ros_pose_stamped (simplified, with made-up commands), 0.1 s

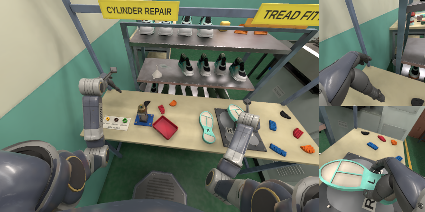R 496 -474 907, 43 -1 -90, -2 -100 0, 50, tips 15 14 125, 23 80 125, 6 78 125, -10 43 56, -22 42 51. L 570 334 1080, 48 -19 -86, -68 -70 -22, 96, tips 15 12 123, 21 -106 124, 4 -106 125, -13 -107 122, -28 -104 102. Base. Camera 108 9 1506, 61 7 -79, 12 -99 0
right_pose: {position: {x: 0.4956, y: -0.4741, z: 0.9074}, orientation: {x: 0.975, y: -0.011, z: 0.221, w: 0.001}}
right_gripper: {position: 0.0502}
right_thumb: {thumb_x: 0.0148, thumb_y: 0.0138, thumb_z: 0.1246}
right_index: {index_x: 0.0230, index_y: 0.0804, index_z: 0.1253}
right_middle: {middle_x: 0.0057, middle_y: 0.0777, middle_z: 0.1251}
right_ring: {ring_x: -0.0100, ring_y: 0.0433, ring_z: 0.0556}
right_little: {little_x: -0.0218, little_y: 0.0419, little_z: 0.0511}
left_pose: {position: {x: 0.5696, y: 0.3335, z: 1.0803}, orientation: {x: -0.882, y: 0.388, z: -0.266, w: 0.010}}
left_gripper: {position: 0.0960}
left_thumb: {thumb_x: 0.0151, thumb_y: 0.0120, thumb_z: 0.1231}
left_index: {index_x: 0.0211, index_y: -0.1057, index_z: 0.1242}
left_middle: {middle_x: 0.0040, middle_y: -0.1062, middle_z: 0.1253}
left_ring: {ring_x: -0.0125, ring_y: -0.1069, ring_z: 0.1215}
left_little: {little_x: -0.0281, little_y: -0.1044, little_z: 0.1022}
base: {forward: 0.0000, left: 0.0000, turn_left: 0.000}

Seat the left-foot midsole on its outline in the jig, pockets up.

right_pose: {position: {x: 0.4822, y: -0.5232, z: 0.8998}, orientation: {x: 0.975, y: -0.010, z: 0.222, w: 0.002}}
right_gripper: {position: 0.0356}
right_thumb: {thumb_x: 0.0171, thumb_y: 0.0463, thumb_z: 0.1165}
right_index: {index_x: 0.0219, index_y: 0.0627, index_z: 0.1224}
right_middle: {middle_x: 0.0053, middle_y: 0.0611, middle_z: 0.1203}
right_ring: {ring_x: -0.0101, ring_y: 0.0436, ring_z: 0.0554}
right_little: {little_x: -0.0211, little_y: 0.0410, little_z: 0.0518}
left_pose: {position: {x: 0.5696, y: 0.3334, z: 1.0803}, orientation: {x: -0.883, y: 0.388, z: -0.266, w: 0.010}}
